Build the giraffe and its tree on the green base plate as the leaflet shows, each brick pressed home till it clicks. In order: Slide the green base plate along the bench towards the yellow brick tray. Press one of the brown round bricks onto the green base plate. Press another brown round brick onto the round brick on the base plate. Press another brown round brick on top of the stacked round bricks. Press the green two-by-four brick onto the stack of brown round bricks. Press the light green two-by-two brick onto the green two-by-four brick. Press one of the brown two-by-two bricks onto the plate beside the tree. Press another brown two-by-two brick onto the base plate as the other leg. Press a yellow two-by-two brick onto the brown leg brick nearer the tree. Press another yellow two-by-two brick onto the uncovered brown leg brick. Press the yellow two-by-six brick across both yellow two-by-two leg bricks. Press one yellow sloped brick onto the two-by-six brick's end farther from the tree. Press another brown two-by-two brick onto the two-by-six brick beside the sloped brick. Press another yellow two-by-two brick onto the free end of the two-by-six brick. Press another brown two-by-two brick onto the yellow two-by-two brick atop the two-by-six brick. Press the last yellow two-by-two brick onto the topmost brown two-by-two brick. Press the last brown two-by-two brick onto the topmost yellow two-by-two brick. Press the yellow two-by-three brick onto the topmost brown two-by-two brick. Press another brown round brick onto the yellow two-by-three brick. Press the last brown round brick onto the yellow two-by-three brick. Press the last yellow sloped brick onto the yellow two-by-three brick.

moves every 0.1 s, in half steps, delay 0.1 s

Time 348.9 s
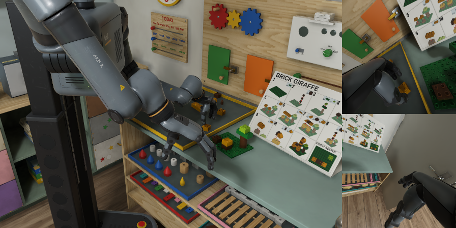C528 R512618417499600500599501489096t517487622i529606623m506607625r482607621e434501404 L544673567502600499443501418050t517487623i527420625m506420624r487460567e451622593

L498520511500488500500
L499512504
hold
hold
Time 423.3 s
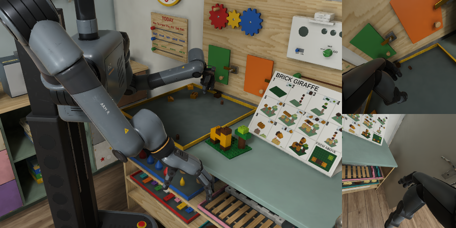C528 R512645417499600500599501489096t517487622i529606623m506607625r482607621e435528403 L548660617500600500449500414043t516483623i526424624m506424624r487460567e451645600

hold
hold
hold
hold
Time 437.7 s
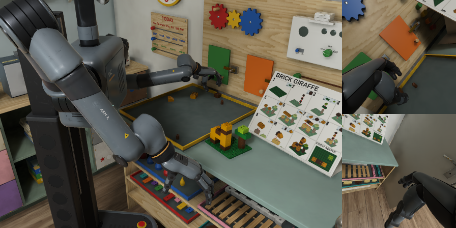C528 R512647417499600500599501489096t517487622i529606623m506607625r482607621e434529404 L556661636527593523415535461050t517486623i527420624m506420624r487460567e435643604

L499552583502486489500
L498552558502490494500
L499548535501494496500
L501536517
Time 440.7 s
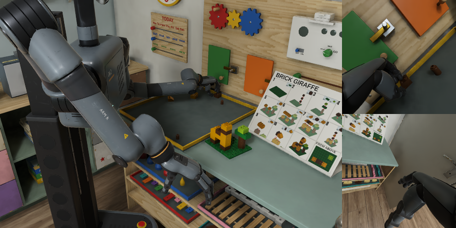C528 R512647417499600500599501489096t517487622i529606623m506607625r482607621e434529404 L563680658532590528422542453023t517473624i525433625m506433624r487460567e446648599

L481510485
L475508479i500504499
L471504474
L466504471i500504499
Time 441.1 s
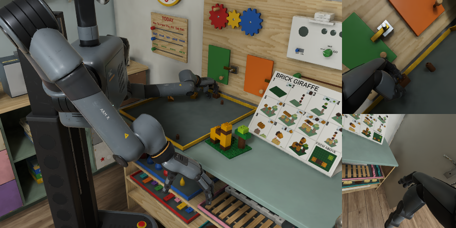C528 R512647417499600500599501489096t517487622i529606623m506607625r482607621e434529404 L559681655531591528422541453024t517473624i526431625m506433624r487460567e441649597

L466504471
L469504475i500504499
L475504479
L481504485
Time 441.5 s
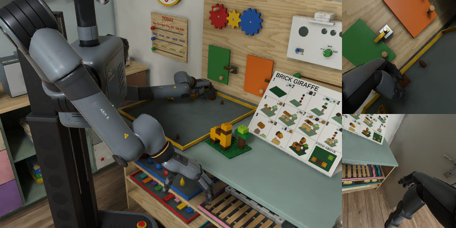C528 R512647417499600500599501489096t517487622i529606623m506607625r482607621e434529404 L552681649531591528422542453024t517473624i525433625m506433624r487460567e434650593

L491500492i500503500
L497496498
L498486499i500503500
L500480500
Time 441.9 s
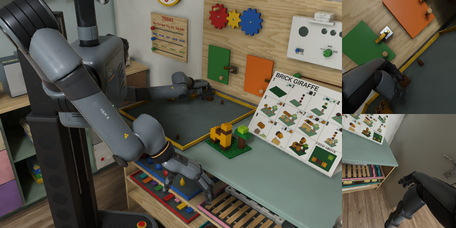C528 R512647417499600500599501489096t517487622i529606623m506607625r482607621e434529404 L550681647531591528422541453022t517473624i525435624m506433624r487460567e432650593

L500484500i500499500
Li500498500
hold
hold
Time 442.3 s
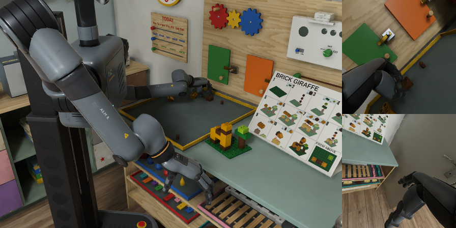C528 R512647417499600500599501489096t517487622i529606623m506607625r482607621e434529404 L550678647531591528422541453023t517473624i525434624m506433624r487460567e432649594

L500484500t500505500i501494500m500495500
L500468500497500501500t500511500i501489500m500490500
L505462503492496505500t500513500i501487500m500488500
L508464505486492510500m500491500
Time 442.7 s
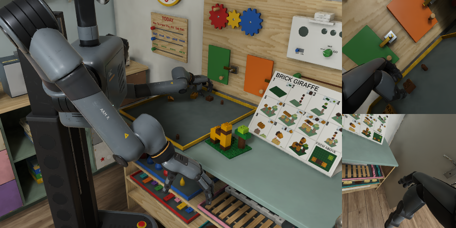C528 R512647417499600500599501489096t517487622i529606623m506607625r482607621e434529404 L551673648529592526422539451040t517481624i526425624m506425624r487460567e432647597

L516476505479488517500
L520488506476484522500
L520500506475482524500
L518506505476484522500
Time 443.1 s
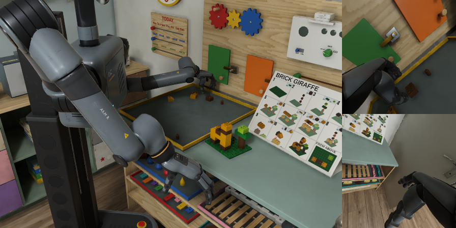C528 R512647417499600500599501489096t517487622i529606623m506607625r482607621e434529404 L554670648513598512424518438050t516486624i527420624m506420624r487460567e443644604

L517516504480486520500
L512522503486488517500
L508522503491492511500
L504518501
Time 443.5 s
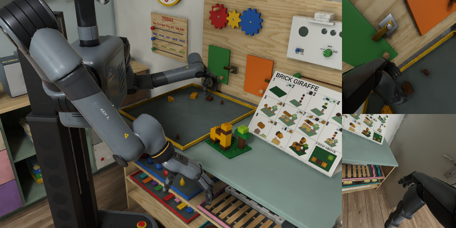C528 R512647417499600500599501489096t517487622i529606623m506607625r482607621e434529404 L556674649500600501429501430050t516486624i527420624m506420624r487460567e453643605

L500512500
hold
hold
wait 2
L500512500t500493500i500505500m500505500
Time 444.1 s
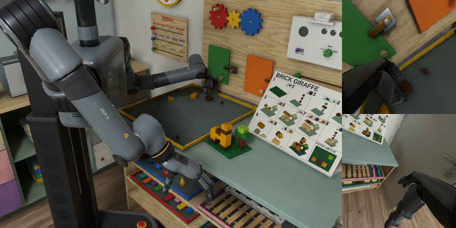C528 R512647417499600500599501489096t517487622i529606623m506607625r482607621e434529404 L556676649500600501429501430050t516486624i527420624m506420624r487460567e453643605

L498524499502500501500e496500499
L498530499m500505500
L500526500t500495500i500504500m500505500
L500520500t500496500i500504500m500505500
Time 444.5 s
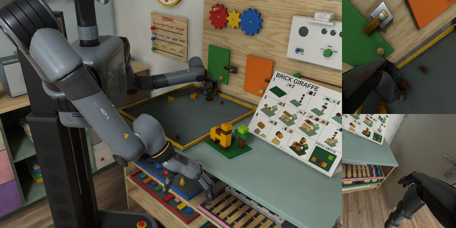C528 R512647417499600500599501489096t517487622i529606623m506607625r482607621e434529404 L556681649500600501429501430039t517480624i526425624m506425624r487460567e453644604

L500512500t500496500i500504500m500505500
Lt500495500i500504500m500505500
Lt500495500i500504500m500505500
Lt500500499i500504500m500499500
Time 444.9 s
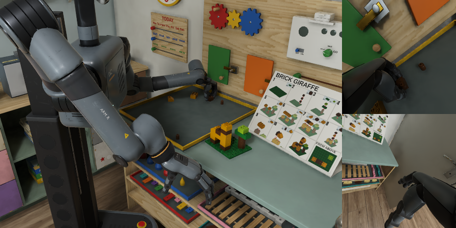C528 R512647417499600500599501489096t517487622i529606623m506607625r482607621e434529404 L556683649500600502429501430030t517476624i526430624m506430625r487460567e453644604

Lt501492498i500502500m500503499
Lt502476493i499509498m500511496r500500498
Lt504462485i499516495m500518493r500500497
Lt505459482i498520493m500521491
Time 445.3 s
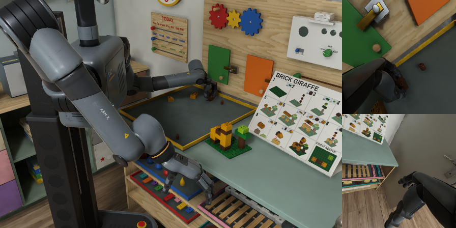C528 R512647417499600500599501489096t517487622i529606623m506607625r482607621e434529404 L556683649500600501429501430026t517474623i526431625m506431625r487460566e453644604

Li498521493r500500497
Lm500522491r500500497
hold
Lr500500497
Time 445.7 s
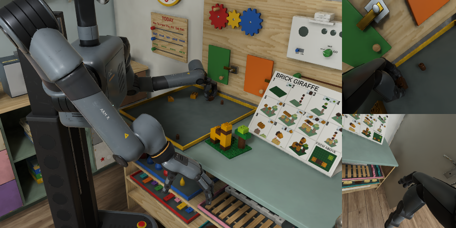C528 R512647417499600500599501489096t517487622i529606623m506607625r482607621e434529404 L556683649500600501429501430025t516473623i526431624m506431624r487460562e453644604

hold
L500496500
L500484500r500499497
L499468497
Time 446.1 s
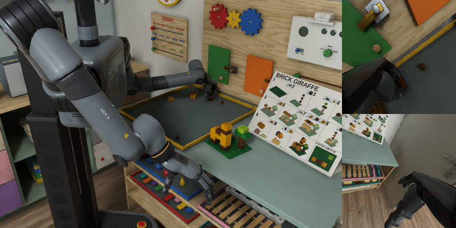C528 R512647417499600500599501489096t517487622i529606623m506607625r482607621e434529404 L556681649500600501429501430025t516473623i526431624m506431625r487459559e453644604

L501450484500508500500
L502438463500518500500
L504438431500536500500t507461482r500499499
L507446402498550499500
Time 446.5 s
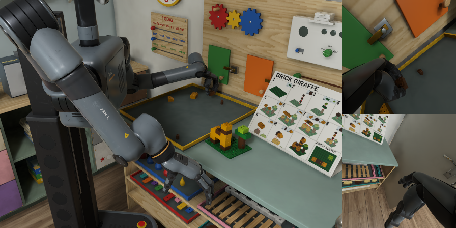C528 R512647417499600500599501489096t517487622i529606623m506607625r482607621e434529404 L556670641500600502420501441025t516473623i526431624m506431625r487458557e451642606

L509454384497556501500
L509458377499558502500e490488515
L508460374500556500500
L504462373497554501500
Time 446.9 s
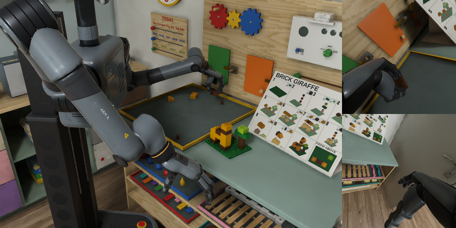C528 R512647417499600500599501489096t517487622i529606623m506607625r482607621e434529404 L558660615501600501402501478025t517473623i526431624m506431625r486458556e448640609

L502464375497550501500
L501464374498546499500
L501462374498544499500
L501462374497544501500
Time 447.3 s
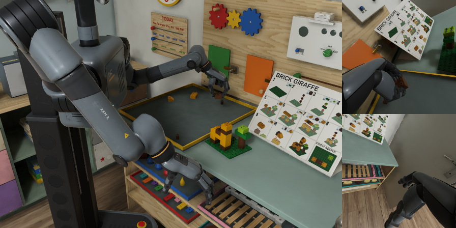C528 R512647417499600500599501489096t517487622i529606623m506607625r482607621e434529404 L558653588501600500401501513025t517473623i526431624m506431625r486458556e453639610

L499464373497544501500
L499468373498546499500
L499470373497548498500
L502472372497550498500
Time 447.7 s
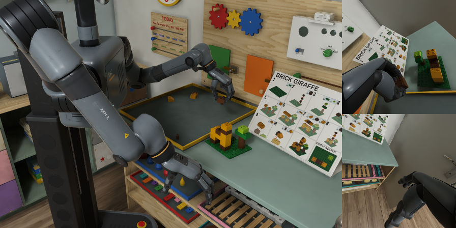C528 R512647417499600500599501489096t517487622i529606623m506607625r482607621e434529404 L558646561502600499411502545025t517473623i526431624m506431625r486458556e464638609

L502478375498554499500
L503486382498554499500
L502498398498548499500
L501510415498540499500
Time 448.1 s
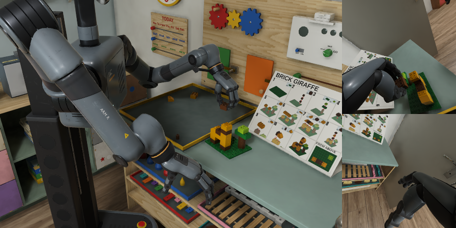C528 R512647417499600500599501489096t517487622i529606623m506607625r482607621e434529404 L558643536502600498434502575025t517473623i526431624m506431625r486458556e479636604

L501528443498526499500
L501538472498512499500
L502534489498504499500
L501524498
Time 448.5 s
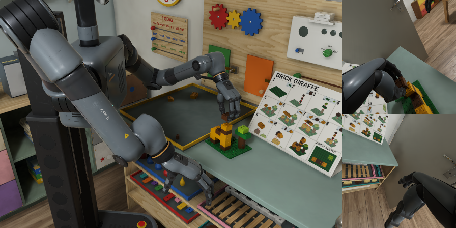C528 R512647417499600500599501489096t517487622i529606623m506607625r482607621e434529404 L558649528502600498444503583025t517473623i526431624m506431625r486458556e481637601

hold
hold
L500500500
hold
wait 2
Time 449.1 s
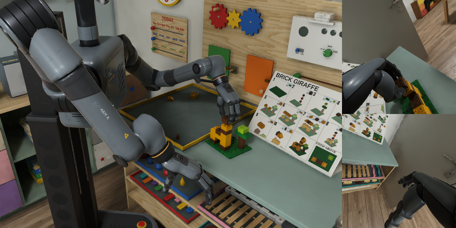C528 R512647417499600500599501489096t517487622i529606623m506607625r482607621e434529404 L558651528502600497444503583025t517473623i526431624m506431625r486458556e481637601

L499502502
L499504502
L502506501
L502508501
L500510500
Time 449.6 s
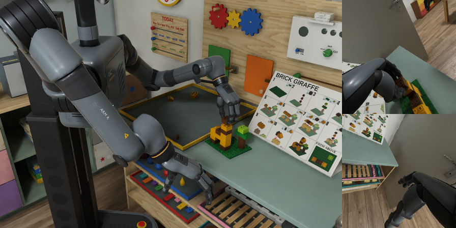C528 R512647417499600500599501489096t517487622i529606623m506607625r482607621e434529404 L558652529502600497444503583025t517473623i526431624m506431625r486458556e480638601

L500512500
L500512500
L497514501
L497520501
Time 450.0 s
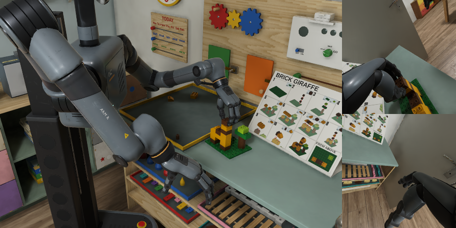C528 R512647417499600500599501489096t517487622i529606623m506607625r482607621e434529404 L558654528503600497444504583025t516473623i526431624m506431625r486458556e479638601

L497526501
L497528501e490510493
L497532501
Lt506461481m500521491
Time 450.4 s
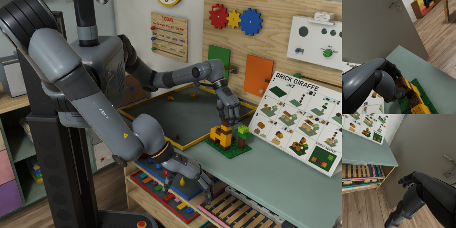C528 R512647417500600500599500489096t517487622i529606623m506607625r482607621e434529404 L558655528504600497444505583025t516472623i526431624m506431624r486458556e478639601

hold
L499524502
L499518502
L499510502
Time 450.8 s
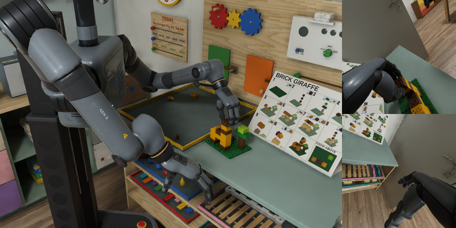C528 R512647417499600500599501489096t517487622i529606623m506607625r482607621e434529404 L558655528504600497444505583025t516473623i525431624m506431624r486458556e478639601

L499504502
hold
hold
L499502502t504469488i499515495m500516494
L500500500t501489498i500505499m500506499
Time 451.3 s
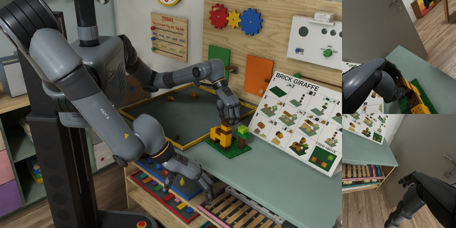C528 R512647417499600500599501489096t517487622i529606623m506607625r482607621e434529404 L558654528503600497444504583025t516473623i525431624m506431624r486458556e479639601

L500498500t500501500i500499500m500499500
Lt500501500i500499500
Lt500501499i500498500m500498499
Lt500501500i500498500m500498500
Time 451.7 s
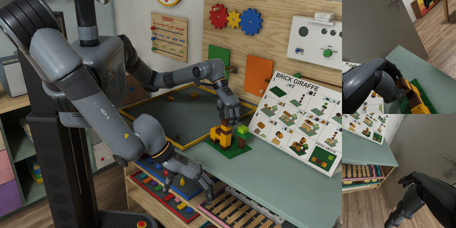C528 R512647417499600500599501489096t517487622i529606623m506607625r482607621e434529404 L558654528502600497444503583031t516476623i526429624m506429624r486458556e479639601

Lt500506500i501494500m500495500r500501502
Lt501513500i501489500m500489500r500501505
Lt501510500i501492500m500492500r500501505
Li500496500r500501506
L500498500r500501505
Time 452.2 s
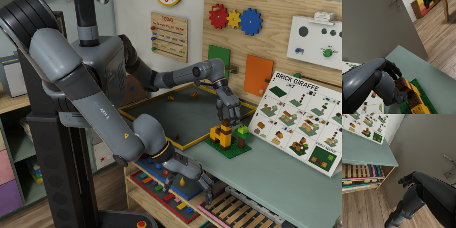C528 R512647417499600500599501489096t517487622i529606623m506607625r482607621e434529404 L558654528502600497444503583050t517486623i527420625m506420624r487459561e479639601

L499484502r500501505
L498468506
L496456524
L493456548500498500500
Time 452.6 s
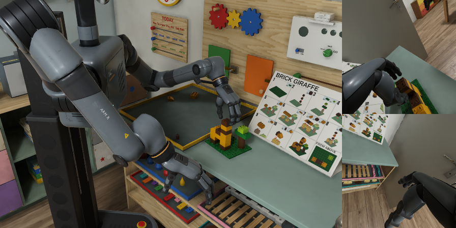C528 R512647417499600500599501489096t517487622i529606623m506607625r482607621e434529404 L558650529502600497444504583051t517487623i527420625m506420624r487460566e480637602

L486472584500496500500
L479492613502494501500e438492541
L475506630501494503500e426496538
L476514632
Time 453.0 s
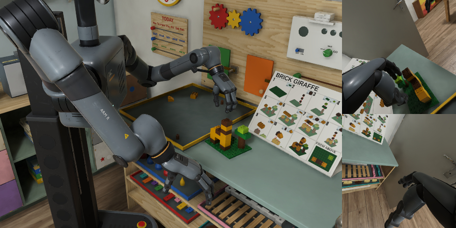C528 R512647417499600500599501489096t517487622i529606623m506607625r482607621e434529404 L555645549502600497441503581051t517487623i527420625m506420624r487460567e468635610

L476520632502498501500
L474524631
L474526631
L474528631
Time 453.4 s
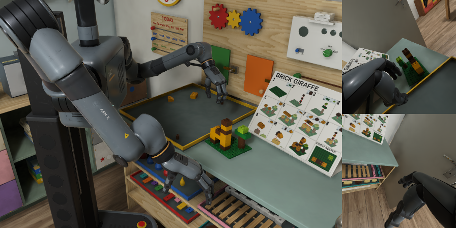C528 R512647417499600500599501489096t517487622i529606623m506607625r482607621e434529404 L549649577502600498440503580051t517487623i527420625m506420624r487460567e453633615

L473528630502502501500
L474530628502500501500
L477530628501494503500
L477532628501490503500
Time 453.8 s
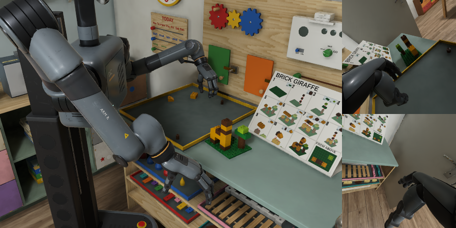C528 R512647417499600500599501489096t517487622i529606623m506607625r482607621e434529404 L543655605502600497440503580051t517487623i527420625m506420624r487460567e446631617

L477532628502482501500
L478534629502472501500
L481534628502462501500
L483534625502456501500
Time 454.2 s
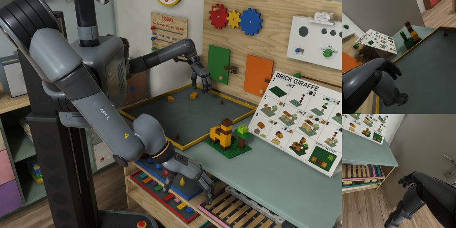C528 R512647417499600500599501489096t517487622i529606623m506607625r482607621e434529404 L539662633501600497428503569051t517487623i527420625m506420624r487460567e444630618

L486536613501456503500
L490538596502458501500
L494540572502468501500
L496538550502478501500
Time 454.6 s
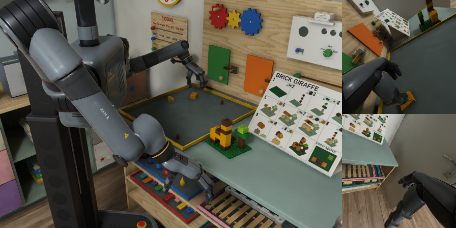C528 R512647417499600500599501489096t517487622i529606623m506607625r482607621e434529404 L536670656501600497410502544051t517487623i527420625m506420624r487460567e445630618

L499530528502486501500
L500522512
L501510503503498499500
hold
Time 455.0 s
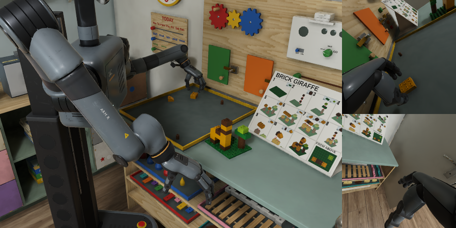C528 R512647417499600500599501489096t517487622i529606623m506607625r482607621e434529404 L535676661500600498407501536051t517487623i527420625m506420624r487460567e446630618

hold
hold
hold
L501512498t500495500i500505500m500505500
L502524497500498500500
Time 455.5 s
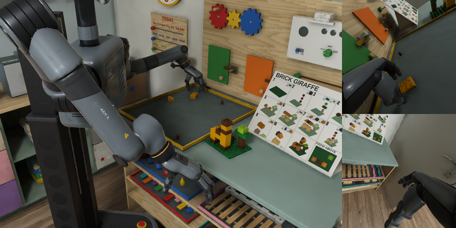C528 R512647417499600500599501489096t517487622i529606623m506607625r482607621e434529404 L535676661501600499407501536051t517487623i527420625m506420624r487460567e446631617

L503528499t500495500i500505500m500505500
L503524499t500496500i500505500m500505500
L503516499t500496500i500505500m500505500
L500510500i500505500m500505500
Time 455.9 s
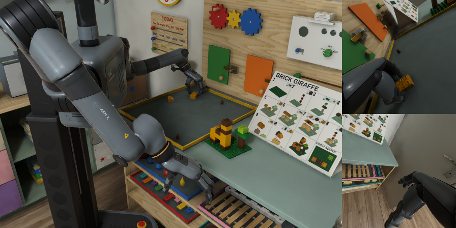C528 R512647417499600500599501489096t517487622i529606623m506607625r482607621e434529404 L536682661500600498406501535039t517481623i526427625m506426624r487460567e447632616

Lt500497500i500505500m500505500
L498502499t500497500i500505500m500505500
Lt500497500i500505500m500505500
L500500500t500501500i500505500m500505500
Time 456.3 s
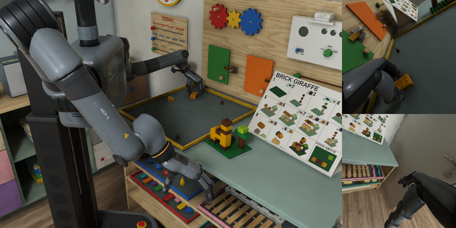C528 R512647417499600500599501489096t517487622i529606623m506607625r482607621e434529404 L536683661501600498406501535030t517479623i525432625m506432625r487460567e447632616

Lt501492499i500503499m500503499
Lt502476494i499510497m500509496r500500498
Lt504461485i499516494m500515492r500500497
Lt505459483i498519493m500518491
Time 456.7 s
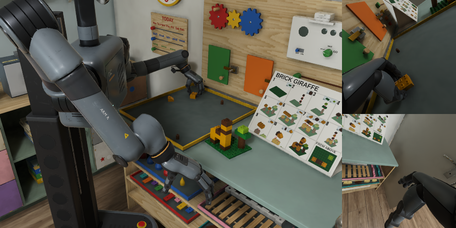C528 R512647417499600500599501489096t517487622i529606623m506607625r482607621e434529404 L536683661501600498406501535026t517477623i525434624m506434624r487460566e447632616

Lt505460483i498521492m500520491r500500497
Lr500500497
hold
Lr500500497
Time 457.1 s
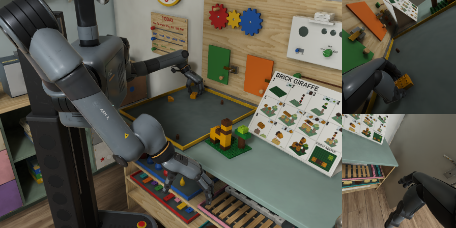C528 R512647417499600500599501489096t517487622i529606623m506607625r482607621e434529404 L536683661501600498406501535025t516475623i525434624m506434624r487460562e447632616

L500498500
L500484500
L499466497r500499497
L505444484500504500500
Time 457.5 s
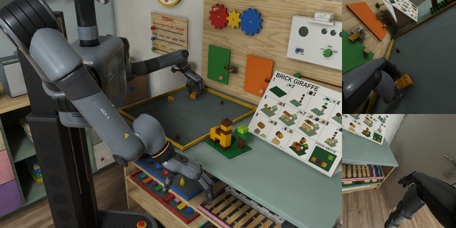C528 R512647417499600500599501489096t517487622i529606623m506607625r482607621e434529404 L536681661500600498406501535025t516475623i525434624m506434624r487460560e446632617

L514430468500508500500
L524430437500516500500
L536440409500522500500r500498499
L540448390500522500500
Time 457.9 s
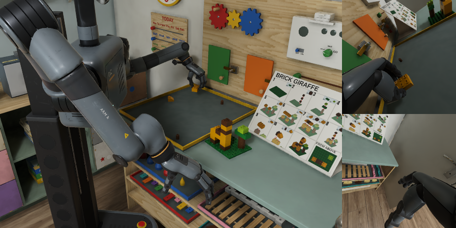C528 R512647417499600500599501489096t517487622i529606623m506607625r482607621e434529404 L539667651501600499410501543025t516475623i525434624m506434624r487459557e445630618

L540454383500520500500
L535456380500514500500
L532454380498506499500
L528454380498500499500
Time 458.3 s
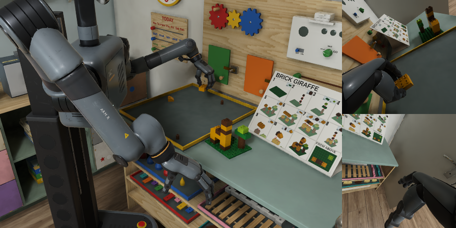C528 R512647417499600500599501489096t517487622i529606623m506607625r482607621e434529404 L548657626500600500416500554025t516475623i525434624m506434624r486457556e447631617

L525454378498494499500
L521458375500484500500
L519462376500476500500
L517466375498466499500e529516485
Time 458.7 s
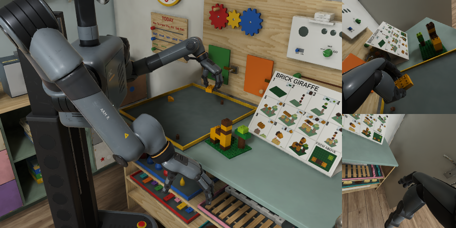C528 R512647417499600500599501489096t517487622i529606623m506607625r482607621e434529404 L553647599500600500412500547025t516475623i525434624m506434624r486457556e451633616

L515468374498458499500e541518481
L515472371498452499500
L513474370498446499500
L513478370498440499500
